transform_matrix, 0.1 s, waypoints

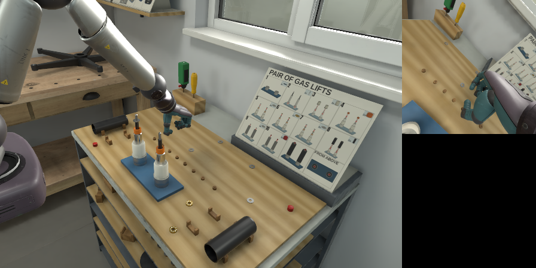R 580 -2 127, -2 1 -100, 98 21 -2, 15, tips 17 26 106, 17 68 108, 7 44 74, -10 40 66, -21 39 60. Base. Camera 101 -680 629, 57 64 -52, 77 -64 5
matrix: -0.212 0.977 -0.019 0.580 0.977 0.212 0.007 -0.002 0.011 -0.017 -1.000 0.127; gripper: 0.015; thumb: 0.017 0.026 0.106; index: 0.017 0.068 0.108; middle: 0.007 0.044 0.074; ring: -0.010 0.040 0.066; little: -0.021 0.039 0.060
base: 0.000 0.000 0.000

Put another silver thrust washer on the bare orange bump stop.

matrix: -0.134 0.991 -0.012 0.655 0.991 0.134 0.003 0.003 0.004 -0.011 -1.000 0.054; thumb: 0.018 0.027 0.106; index: 0.017 0.067 0.108; ring: -0.010 0.041 0.066
